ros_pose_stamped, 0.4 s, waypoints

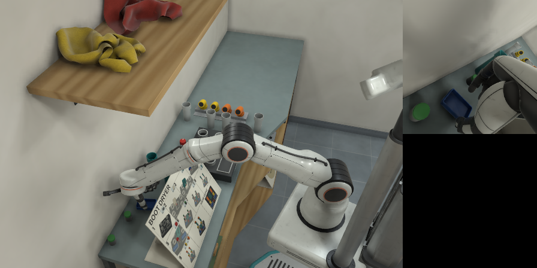R 726 226 65, -9 -6 -99, 63 -78 -1, 41, tips 22 23 176, 22 110 178, 9 62 106, -14 57 94, -31 56 85. Base. Camera -11 868 1283, 42 -61 -67, -84 -55 -2
pose: {position: {x: 0.7260, y: 0.2265, z: 0.0652}, orientation: {x: 0.942, y: 0.332, z: -0.053, w: 0.016}}
gripper: {position: 0.0414}
thumb: {thumb_x: 0.0215, thumb_y: 0.0233, thumb_z: 0.1765}
index: {index_x: 0.0216, index_y: 0.1097, index_z: 0.1782}
middle: {middle_x: 0.0091, middle_y: 0.0623, middle_z: 0.1056}
ring: {ring_x: -0.0141, ring_y: 0.0571, ring_z: 0.0939}
little: {little_x: -0.0305, little_y: 0.0556, little_z: 0.0849}
base: {forward: 0.0000, left: 0.0000, turn_left: 0.000}

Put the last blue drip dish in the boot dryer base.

pose: {position: {x: 0.7285, y: 0.2242, z: 0.0349}, orientation: {x: 0.944, y: 0.325, z: -0.052, w: 0.019}}
gripper: {position: 0.0415}
thumb: {thumb_x: 0.0215, thumb_y: 0.0229, thumb_z: 0.1766}
index: {index_x: 0.0214, index_y: 0.1090, index_z: 0.1783}
middle: {middle_x: 0.0091, middle_y: 0.0623, middle_z: 0.1057}
ring: {ring_x: -0.0137, ring_y: 0.0569, ring_z: 0.0936}
little: {little_x: -0.0302, little_y: 0.0558, little_z: 0.0849}
base: {forward: 0.0000, left: 0.0001, turn_left: 0.000}
